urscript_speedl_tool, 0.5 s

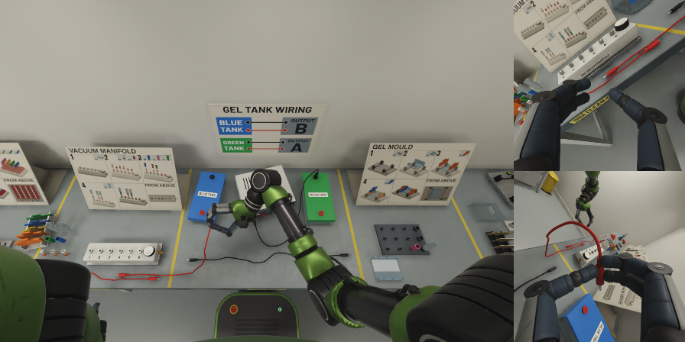R -150 724 254, -92 24 -32, -37 -81 46, 3, tips 0 -10 127, 12 9 130, -12 11 131. L -562 899 43, 18 41 90, 75 54 -39, 26, tips 0 22 145, 12 -21 146, -12 -21 146. Base. Head 0 57. Camera 1828, 0 84 54, 100 0 0

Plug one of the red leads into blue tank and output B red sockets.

speedl(in_tool([0.026, 0.135, 0.073, 0.01, 0.46, -0.56]), a=5) # right
rq_move(255) # right
set_thumb([0.000, 0.000, 0.000]) # right
set_index([0.000, 0.000, 0.000]) # right
set_middle([0.000, 0.000, 0.000]) # right
speedl(in_tool([0.000, 0.000, 0.001, 0.00, 0.00, 0.00]), a=5) # left
rq_move(201) # left
set_thumb([0.000, 0.000, 0.000]) # left
set_index([0.000, 0.000, 0.000]) # left
set_middle([0.000, 0.000, 0.000]) # left
set_base([0.000, 0.000, 0.000])
set_head([0.00, 0.00])
